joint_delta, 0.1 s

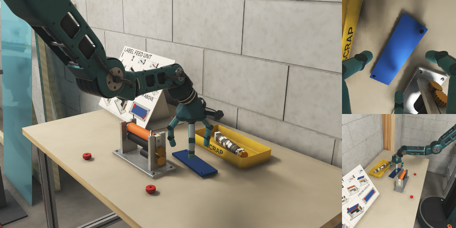R joints 2 31 56 -18 -50 -150, 607 -44 66, 0 0 -100, -91 41 0, 103, tips 0 -60 152, 52 30 153, -52 30 153. Torso joints 810. Base. Camera -306 -620 552, 77 55 -33, 58 -82 0

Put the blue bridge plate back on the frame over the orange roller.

R501503472493523510501t500500500i500500500m500500500 B500500500
